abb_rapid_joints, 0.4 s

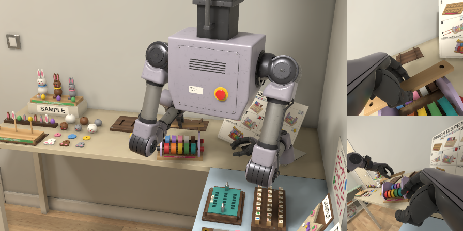R joints -22 -4 114 74 -75 -19, 280 -3 946, -31 86 -40, 89 41 20, 36, tips 15 21 124, 23 73 126, 5 72 125, -11 40 66, -27 38 59. L joints -17 9 123 -3 -63 33, 408 312 956, 17 -15 -97, -92 -39 -10, 24, tips 14 -29 124, 22 -68 125, 5 -68 125, -12 -42 56, -28 -39 51. Torso joints 578. Base. Camera -1366 -480 1849, 83 39 -40, 42 -91 0
T_ROB_R: MoveAbsJ [-21.8,-4.2,113.7,73.9,-75.2,-19.1], vmax, fine, tool0;
T_ROB_R: g_MoveTo 36.3;
T_ROB_R: Set_thumb [14.9,21.1,124.1];
T_ROB_R: Set_index [22.8,72.5,125.5];
T_ROB_R: Set_middle [5.0,72.2,125.0];
T_ROB_R: Set_ring [-11.3,40.2,66.0];
T_ROB_R: Set_little [-27.1,37.8,59.4];
T_ROB_L: MoveAbsJ [-17.4,8.5,123.3,-2.6,-63.0,32.5], vmax, fine, tool0;
T_ROB_L: g_MoveTo 23.9;
T_ROB_L: Set_thumb [14.3,-28.8,124.2];
T_ROB_L: Set_index [22.3,-67.7,125.3];
T_ROB_L: Set_middle [5.0,-67.6,125.0];
T_ROB_L: Set_ring [-11.7,-42.0,55.7];
T_ROB_L: Set_little [-27.6,-39.5,51.1];
Set_torso [578.2];
Set_base [0.0,0.0,0.0];

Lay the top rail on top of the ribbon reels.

T_ROB_R: g_MoveTo 36.2;
T_ROB_R: Set_thumb [14.9,21.2,124.2];
T_ROB_R: Set_index [22.9,72.8,125.5];
T_ROB_R: Set_middle [5.0,72.1,125.0];
T_ROB_R: Set_ring [-11.3,40.2,66.1];
T_ROB_R: Set_little [-27.2,38.1,59.1];
T_ROB_L: MoveAbsJ [-17.2,7.8,122.4,-3.7,-62.6,31.7], vmax, fine, tool0;
T_ROB_L: g_MoveTo 9.4;
T_ROB_L: Set_thumb [18.5,-60.6,110.8];
T_ROB_L: Set_index [21.4,-50.3,120.0];
T_ROB_L: Set_middle [5.0,-51.1,117.9];
T_ROB_L: Set_ring [-11.5,-41.7,56.4];
T_ROB_L: Set_little [-27.3,-39.2,51.8];
Set_base [0.0,0.1,0.0];
